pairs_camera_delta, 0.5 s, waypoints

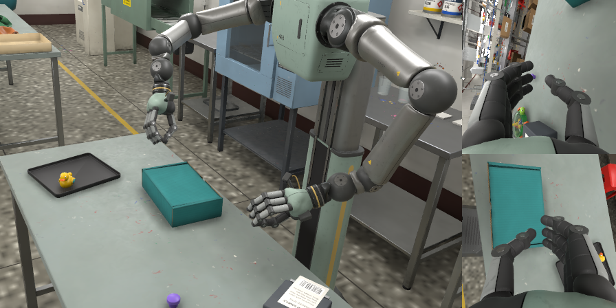R -225 -51 1523, 2 98 -20, -84 -9 -54, 8, tips 0 -14 145, 23 12 146, 0 12 147, -23 12 147. L 67 167 1226, -94 35 0, 23 62 75, 20, tips 0 19 145, 23 -18 147, 0 -18 146, -23 -18 147. Base. Camera 805, 8 -90 -42

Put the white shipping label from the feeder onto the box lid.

R: position x=+0 y=+0 z=+0 grip=-1 thumb thumb_x=+0 thumb_y=+1 thumb_z=+0 index index_x=+0 index_y=+0 index_z=+0 middle middle_x=+0 middle_y=+0 middle_z=+0 ring ring_x=+0 ring_y=+0 ring_z=+0 | L: position x=+173 y=+59 z=-91 rotation rx=-7.8 ry=-7.9 rz=-0.8 grip=+1 thumb thumb_x=+0 thumb_y=+0 thumb_z=+0 index index_x=+0 index_y=+1 index_z=+0 middle middle_x=+0 middle_y=+0 middle_z=+0 ring ring_x=+0 ring_y=+0 ring_z=+0 | base forward=+0 left=+0 turn_left=+0.0
